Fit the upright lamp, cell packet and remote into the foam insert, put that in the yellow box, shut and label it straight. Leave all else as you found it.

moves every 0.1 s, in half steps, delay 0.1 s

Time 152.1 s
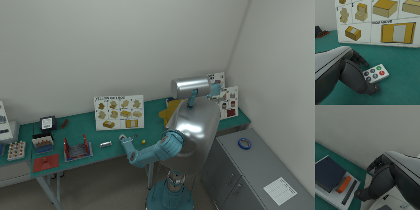C543 R580836658498600503487497599042t515508624i515585625m506544574e629758583 L459866530529588537578500438038t515490624i516417625m506456574e490790438

hold
hold
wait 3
Lt500497500i500502500
Lt500494500i500505500
hold
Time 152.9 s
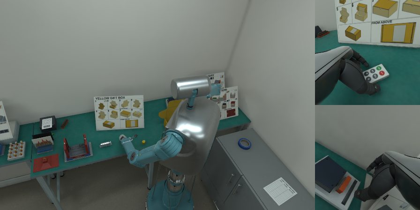C543 R580836658498600503487497599042t515508624i515585625m506544574e629758583 L459866530529588537578500438036t516489624i516418625m506456574e490790438

Lt500495500i500505500
L500500500t500496500i500505500
Li499505500
Lt499496500i499505500
Lt500496500i500505500
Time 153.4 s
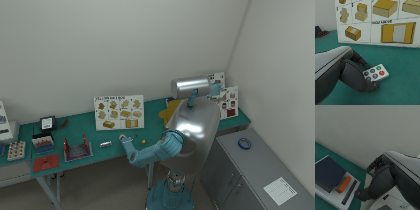C543 R580836658498600503487497599042t515508624i515585625m506544574e629758583 L459866530529588537578500438026t516483624i515426625m506456574e490790438

Lt499496500i500505500
Lt499500500i500501500
Lt500493499i501508499m500500499
L500500500t501485497i502515496m500500497
Lt501480495i502520494
Lm500500497
